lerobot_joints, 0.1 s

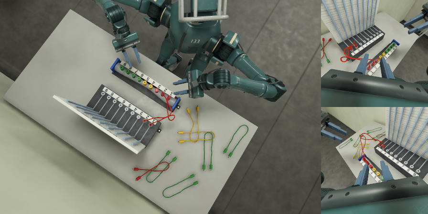R joints 130 58 -83 113 -60 65 11, 401 -109 325, 45 65 -61, 82 -57 -1, 34. L joints 136 59 -90 114 -58 63 10, 401 115 323, 45 -64 -62, -82 -58 0, 34. Torso joints 195. Base. Camera 605 165 1187, -11 -7 -99, -54 84 0
{"right_j1.pos": 130.0, "right_j2.pos": 57.9, "right_j3.pos": -83.4, "right_j4.pos": 113.5, "right_j5.pos": -60.3, "right_j6.pos": 64.6, "right_j7.pos": 11.1, "right_grip.pos": 31, "left_j1.pos": 135.7, "left_j2.pos": 58.6, "left_j3.pos": -90.1, "left_j4.pos": 113.9, "left_j5.pos": -58.3, "left_j6.pos": 62.9, "left_j7.pos": 9.7, "left_grip.pos": 31, "t1.pos": 195.2, "forward.pos": 0.0, "left.pos": 0.0, "turn_left.pos": 0.0}

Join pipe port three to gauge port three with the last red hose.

{"right_j1.pos": 130.0, "right_j2.pos": 57.8, "right_j3.pos": -83.4, "right_j4.pos": 113.4, "right_j5.pos": -60.3, "right_j6.pos": 64.6, "right_j7.pos": 11.1, "right_grip.pos": 31, "left_j1.pos": 135.7, "left_j2.pos": 58.6, "left_j3.pos": -90.2, "left_j4.pos": 113.9, "left_j5.pos": -58.4, "left_j6.pos": 62.9, "left_j7.pos": 9.7, "left_grip.pos": 31, "t1.pos": 195.2, "forward.pos": 14.5, "left.pos": 29.7, "turn_left.pos": -4.1}
